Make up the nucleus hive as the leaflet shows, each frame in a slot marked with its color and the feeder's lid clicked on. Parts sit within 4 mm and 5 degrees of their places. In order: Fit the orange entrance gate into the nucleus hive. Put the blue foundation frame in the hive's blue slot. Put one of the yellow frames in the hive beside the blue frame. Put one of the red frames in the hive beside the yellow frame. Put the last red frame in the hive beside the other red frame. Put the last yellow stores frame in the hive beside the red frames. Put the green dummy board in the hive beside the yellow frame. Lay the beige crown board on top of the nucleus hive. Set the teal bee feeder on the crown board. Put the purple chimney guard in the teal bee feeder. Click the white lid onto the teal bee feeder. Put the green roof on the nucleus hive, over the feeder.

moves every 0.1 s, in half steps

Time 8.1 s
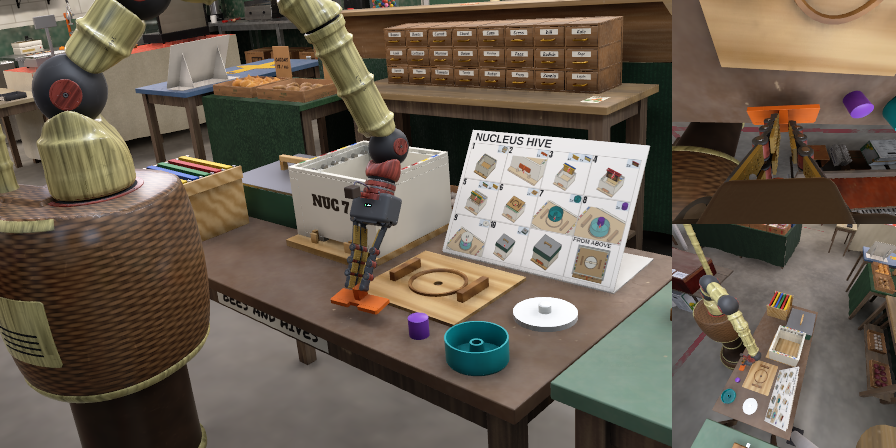C520 R492651570471587462576497435013e464497586

R478484557526504473500
R481486558526504473500
R479488559526504473500
R479488559529506474500
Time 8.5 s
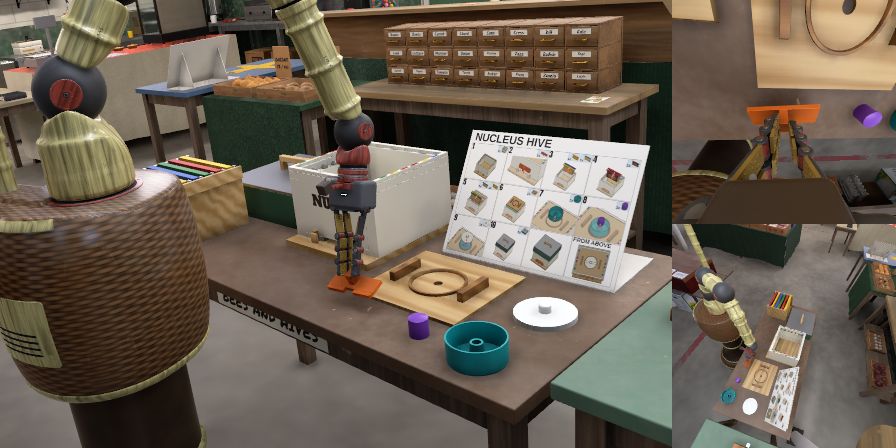C520 R488649582489597479574494433013e455484587

R478488562529506474500
R478488562527504475500
R478492557523504477500
R482492552521504481500
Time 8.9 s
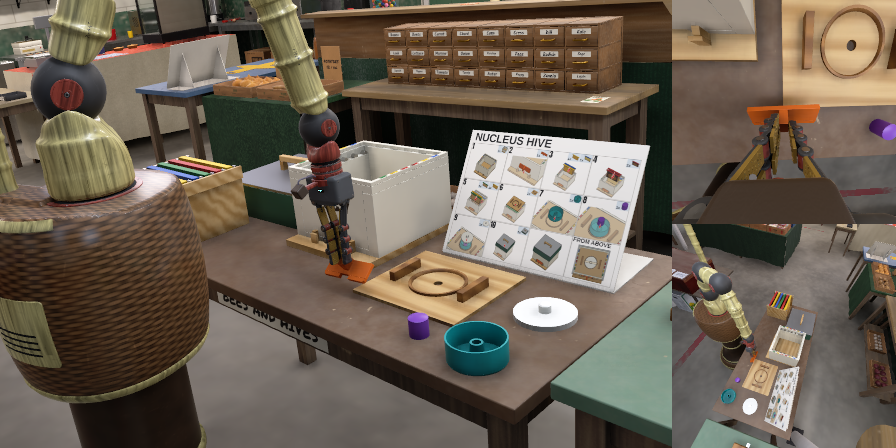C520 R484647595507600497570493429013e447478587

R482494552521504481500
R479494559523504477500
R474494569527504475500
R471496577529502474500
